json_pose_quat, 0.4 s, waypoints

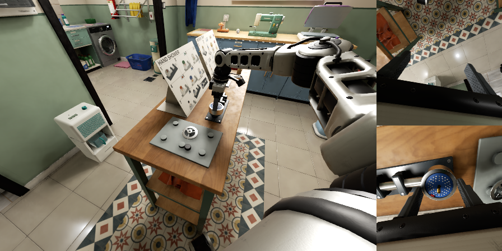R 543 -411 84, 1 0 -100, -69 73 0, 70. L 322 292 277, 0 0 -100, 0 100 0, 110. Base. Head -27 43. Camera 114 -38 453, 65 -33 -68, -45 -89 0
{"right": {"position": [0.543, -0.411, 0.084], "rotation": [0.003, -0.371, 0.929, 0.000], "gripper": 0.070}, "left": {"position": [0.322, 0.292, 0.277], "rotation": [0.000, 0.000, 1.000, 0.000], "gripper": 0.110}, "base": [0.000, 0.000, 0.000], "head": [-0.471, 0.749]}

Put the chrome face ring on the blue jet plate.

{"right": {"position": [0.540, -0.403, 0.112], "gripper": 0.061}}
